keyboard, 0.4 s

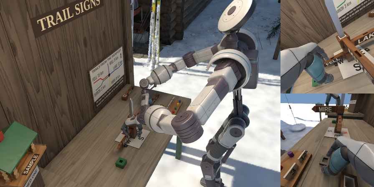R 59 1327 1692, 44 87 -23, -48 1 -88, 27, tips 22 24 154, 22 88 155, 9 54 93. L -83 1193 1304, -1 100 0, 93 1 -36, 63, tips 22 -16 153, 30 -99 155, 6 -99 155. Base. Camera 1347, -2 56 83, 100 3 0

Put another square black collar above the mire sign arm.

R> x19 thumb 1 4 -1 index 1 -6 0 middle 0 0 -1 L> x1
